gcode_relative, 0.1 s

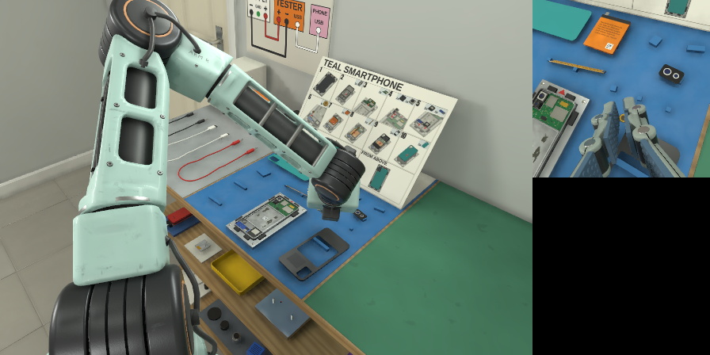R 546 -141 72, 62 6 -79, 10 -100 0, 8. Base. Camera -120 -171 647, 77 21 -60, 26 -96 0

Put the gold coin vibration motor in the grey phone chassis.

G91 G1 X-3.3 Y16.9 Z1.9 A0.3 B0.1 C3.4 S5.8
